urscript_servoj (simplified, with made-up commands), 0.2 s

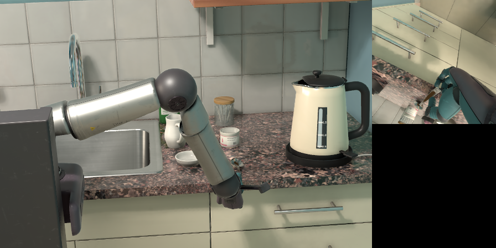R joints 97 75 25 84 81 31 31, 349 -552 180, 95 -31 7, 7 -1 -100, 15, tips 17 26 106, 17 68 108, 6 43 74, -10 40 66, -21 40 60. Torso joints 871. Camera -1260 -211 920, 94 -11 -31, -13 -99 -3
servoj([1.6875, 1.3024, 0.4282, 1.4643, 1.4143, 0.5452, 0.5352])
rq_move(215)
set_thumb([0.017, 0.026, 0.106])
set_index([0.017, 0.068, 0.108])
set_middle([0.006, 0.043, 0.074])
set_ring([-0.010, 0.040, 0.066])
set_little([-0.021, 0.040, 0.060])
set_torso([0.871])

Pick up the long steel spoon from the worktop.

servoj([1.6871, 1.2989, 0.4287, 1.4665, 1.4147, 0.5443, 0.5368])
rq_move(231)
set_thumb([0.018, 0.030, 0.106])
set_index([0.017, 0.063, 0.108])
